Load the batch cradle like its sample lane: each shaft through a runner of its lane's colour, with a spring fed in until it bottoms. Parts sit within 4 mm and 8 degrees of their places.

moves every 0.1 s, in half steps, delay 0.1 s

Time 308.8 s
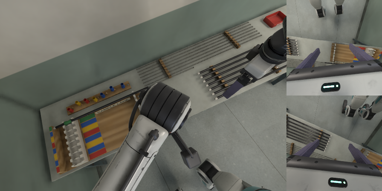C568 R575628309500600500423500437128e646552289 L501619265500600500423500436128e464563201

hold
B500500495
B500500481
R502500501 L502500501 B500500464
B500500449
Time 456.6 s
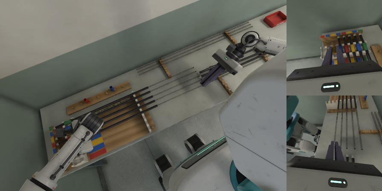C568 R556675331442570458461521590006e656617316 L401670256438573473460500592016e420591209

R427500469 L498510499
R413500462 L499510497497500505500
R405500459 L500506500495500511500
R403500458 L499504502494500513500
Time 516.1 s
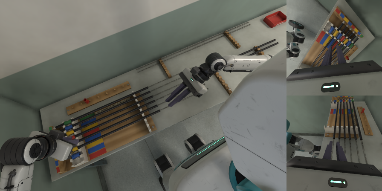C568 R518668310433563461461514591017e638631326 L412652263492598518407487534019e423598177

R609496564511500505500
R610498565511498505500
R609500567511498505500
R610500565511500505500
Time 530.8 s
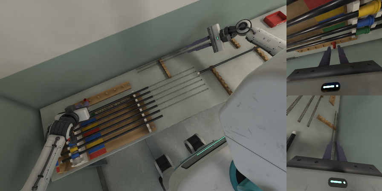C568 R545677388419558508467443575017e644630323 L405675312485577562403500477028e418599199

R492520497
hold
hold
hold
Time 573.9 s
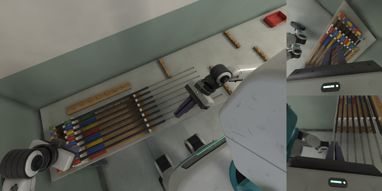C568 R519676292442570458461521590006e632637327 L415651257492598518407486535020e425601171

R463500483
R476500489
R483500493
R489500495
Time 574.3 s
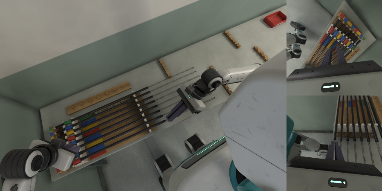C568 R512676289442570458461521590006e625640328 L415651257492598518407486535020e425601171

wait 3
R495500497500500500511
hold
hold
R495500497499500502500
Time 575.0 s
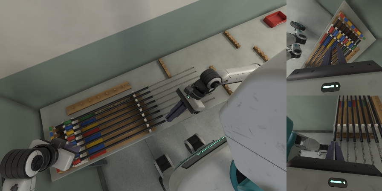C568 R512676289442570459461521590006e625640328 L415651257492598518407486535020e425601171

hold
hold
R504492505
R508478510
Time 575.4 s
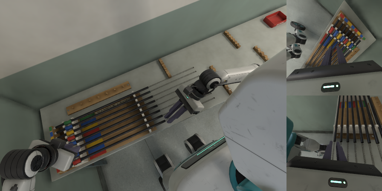C568 R512676289442570458461521590017e625640328 L415651257492598518407486535020e425601171

R513464513
R515456517
R513460513
R508472510
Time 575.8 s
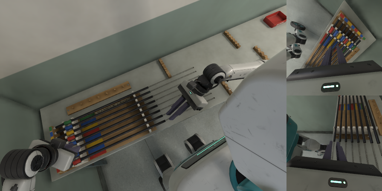C568 R514668292441570458461521590017e627635330 L415651257492598518407486535020e425601171

R506486506
hold
hold
hold
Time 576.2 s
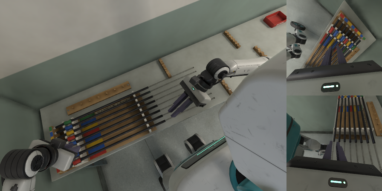C568 R516665293442570458461521590017e628634330 L415651257492598518407486535020e425601171

R517496511502500501540 L500500500500500500540
R537494524503500502540 L500500500500500500540
R563490539505500503540e573460476 L500500500500500500540
R583486552506500502540e592444465 L500500500500500500540
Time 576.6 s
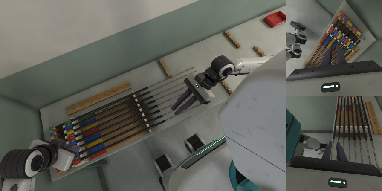C568 R523664298441570460461518590042e638630327 L415651257492598518407486535032e425602171

R594484561508500503540 L500500500500500500540
R597482564507500504540 L500500500500500500540
R600482563508500503540 L500500500500498500540
R601484564508498503527 L500500500500498500535
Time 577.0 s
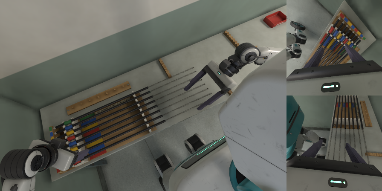C568 R545660312438570465461511591121e659614314 L415651257492598518407486534113e425602171

R600484566508498503500
R600482566508500503500
R596482561508500503500
R591486558508500503500
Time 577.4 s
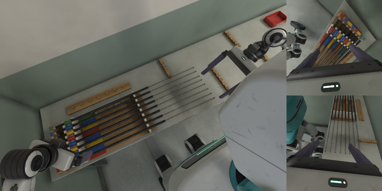C568 R567656326436571469461505592128e668598300 L415651257492598518407486534128e425602171

R577488550507498504500
R560490539505498503500
R540494526
R523498515503500499500
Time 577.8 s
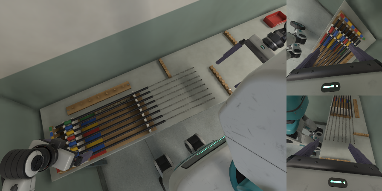C568 R581653335435570471460500592128e670593296 L415651257492598518407486534128e425602171

R510500507
hold
R500500500
hold
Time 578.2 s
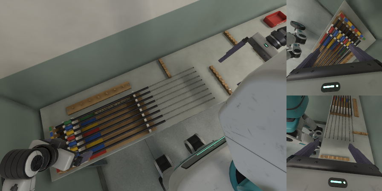C568 R583653336435570472460500592128e670593295 L415651257492598518407486534128e425602171

hold
hold
hold
hold
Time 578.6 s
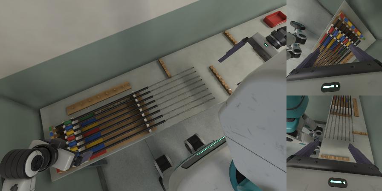C568 R583653336435570472460500592128e670593295 L415651257492598518407486534128e425602171

hold
hold
hold
hold
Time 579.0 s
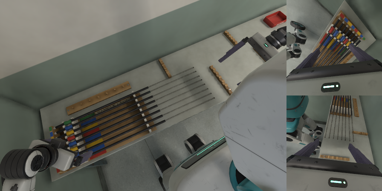C568 R583653336435570472460500592128e670593295 L415651257492598518407486534128e425602171

done
